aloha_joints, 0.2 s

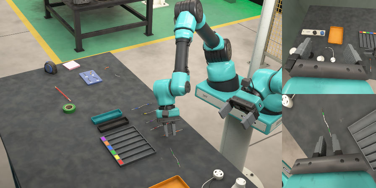R joints -23 47 93 6 24 -35, 676 41 85, 24 47 -85, 79 -61 -11, 20. L joints 8 13 105 135 1 9, 659 309 310, 88 -5 -47, -16 -97 -20, 94. Camera 1577 797 1066, -57 -60 -56, -73 68 2
[0.145, 0.235, 1.825, 2.353, 0.015, 0.157, 1.00, -0.401, 0.821, 1.625, 0.103, 0.417, -0.616, 0.22]

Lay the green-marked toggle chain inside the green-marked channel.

[0.146, 0.235, 1.826, 2.353, 0.016, 0.157, 1.00, -0.410, 0.856, 1.628, 0.027, 0.376, -0.664, 0.22]
